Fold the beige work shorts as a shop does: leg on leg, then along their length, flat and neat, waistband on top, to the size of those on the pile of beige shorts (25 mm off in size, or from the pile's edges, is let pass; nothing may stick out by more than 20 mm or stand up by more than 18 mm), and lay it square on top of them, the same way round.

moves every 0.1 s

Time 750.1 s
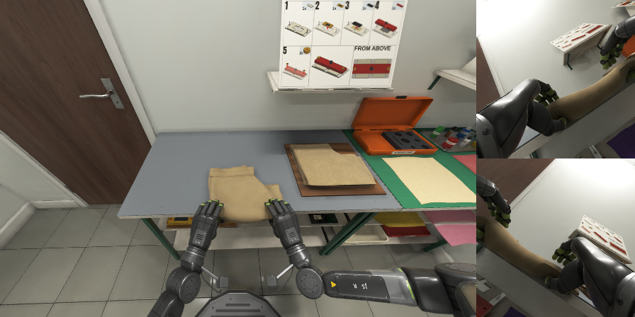C544 R528638321470547583484412544039t515520624i521574625m504575625r487573621l473575609e614601259 L483639319525547585487588455041t516481624i521426625m504425625r488426622l472424609e433629200 E500541

R500501499t500503500i500498500r500496500l500496500 L499501500t500487498i500507499m500504500r500504500l500504500
Rt500510498i500494499m500497499r500496500l500496500 L499501500t501477495i499512498m500507499r500505500l500505500
R500501500t500504500i500497500m500496500r500499500l500499500 L499501500t501478494i499512497m500508498r500505500l500504500
R500501499t500505499i500498500m500499500r500498500l500498500 L499501500t500484495i500510498m500507498r500505500l500505500
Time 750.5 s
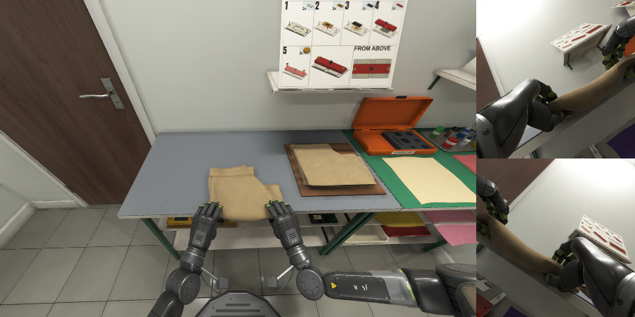C544 R528639320470547583484412544030t516525624i521569625m504572625r487570621l473571609e615601258 L483639319525547585487588455013t517462620i520436624m504432624r488432622l472430609e433629199 E500541

R500502499t499499501m500500501 L499502499t500490497i500508498m500506499r500506500l500506500
Rt499503500i500496500m500496500r500496500l500496500 L499502499m500505500
R499501500 L499502499t500492498i500508498m500504500r500504500l500503500
R500501500t500505500i500496500m500495500r500495500l500495500 L499502499t500491497i500509498m500505499r500503500l500503500
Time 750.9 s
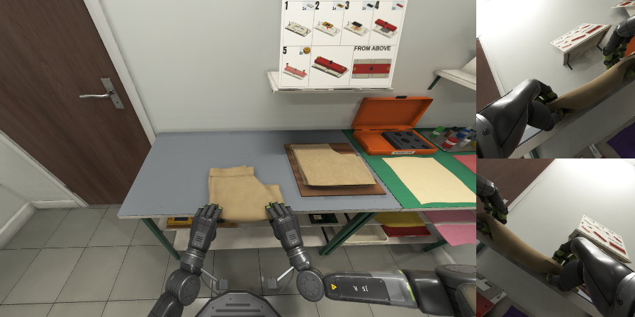C544 R528640320470547583484412544025t515527624i521566625m504568625r487566621l473568609e615601258 L483640319525547585487588455009t517461621i521437624m504436624r488437622l472435609e432628199 E500541

R500502499t500504500i500496500m500496500 L499502499r500503500l500503500
Rt500504500i500496500m500496500r500495500l500495500 L499502500t500490497i500510498m500505499r500503500l500503500
R500502500t500504500i500496500m500495500 L499503500r500503500
R500502500t500504500i500495500m500496500r500495500l500495500 L499503500t500489496i499511497m501505499
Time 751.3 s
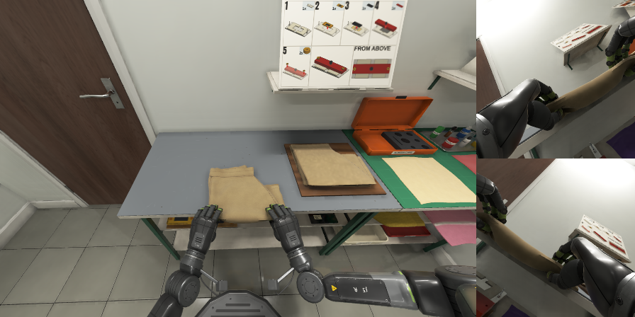C544 R529640319470547583484412544017t515531625i521562625m504563625r487561622l472563609e615602258 L483640318525547585487588455008t517460621i521437625m504437624r488439622l472439609e431628199 E500541

R500502499t500505500i500495500m500495500l500497500 L499504499t500488496i499512497m501506499r500503499l500502500
R500502500t500505500m500495500 L499504499r500503499
Rt500508498i500496499m500498500r500496500l500497500 L500504500m500506498r500503499l500502500
Rt501516495i500491497m500496499r500496500l500495500 Lt500486495i500513496m500507498r500504500l500502500
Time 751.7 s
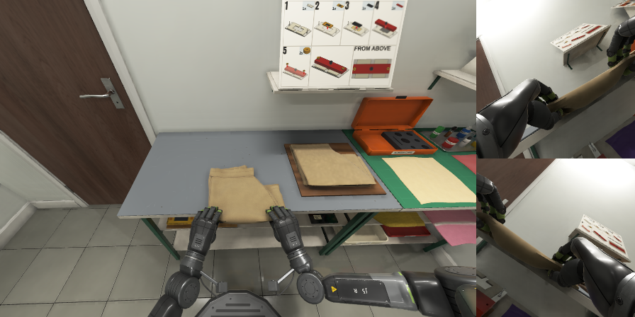C544 R529641319470547583484412544008t515536624i521559626m504559625r487557622l472559609e614602257 L483641318525547585487588455007t517461622i521438625m504438625r487441622l472441609e431628199 E500541

Rt502520492i500488496m500495498r500496500
Rt502519493i499488496
Rt502520492i499487495m501494497 Lt500485494r500503499l501501500
Rt502520492 Li499513496m500507497
Ri499486495r500497499l500499500 Ll500501500
hold
Li499514495l500501500
Rt502521492
Lt500484494r501503499
hold
